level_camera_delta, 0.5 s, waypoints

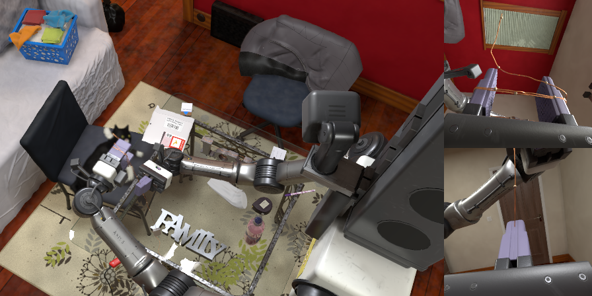R -182 1140 521, -49 -42 -77, -85 1 53, 0. L -214 1005 573, 45 -4 89, 4 -100 -7, 54. Base. Camera 2482, 5 86 51, 100 -6 0

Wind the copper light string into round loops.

R501499499500491502500 L522493493507501521501 B500500500
